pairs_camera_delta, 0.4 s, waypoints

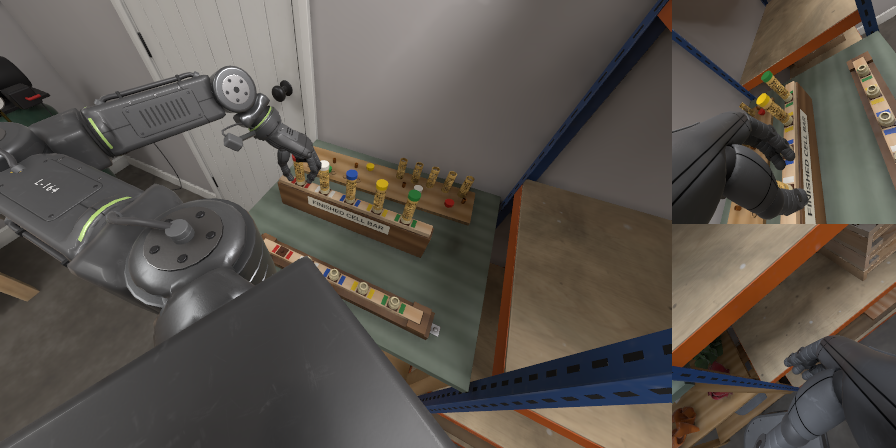R 367 466 262, -63 -20 75, 74 15 66, 81, tips 13 -10 103, 18 89 104, 3 90 105, -11 90 102, -24 88 86. L -78 -103 556, 0 61 79, -100 -1 0, 28, tips 13 -19 105, 20 -60 105, 6 -59 105, -8 -34 55, -18 -32 50. Base. Head 53 53. Camera 596, 0 -61 -80

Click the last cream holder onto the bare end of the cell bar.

R: position x=+0 y=+0 z=+0 rotation rx=-0.1 ry=+0.0 rz=+0.0 | L: position x=-10 y=-140 z=+80 rotation rx=+0.4 ry=-16.9 rz=-22.3 grip=-1 thumb thumb_x=+0 thumb_y=+0 thumb_z=+0 index index_x=+0 index_y=+0 index_z=+0 middle middle_x=+0 middle_y=+0 middle_z=+0 ring ring_x=+0 ring_y=+0 ring_z=+0 little little_x=+1 little_y=-1 little_z=+0 | base forward=+0 left=+0 turn_left=+0.0
